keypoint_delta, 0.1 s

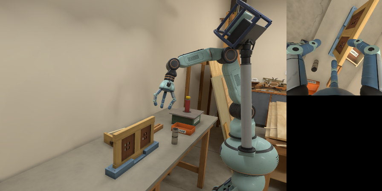R 123 289 1087, -23 93 -30, -83 -2 56, 74, tips 0 -45 147, 39 23 147, -39 22 147. Base. Camera 617, 1 21 98, 100 -3 0

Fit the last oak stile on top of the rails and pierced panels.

done
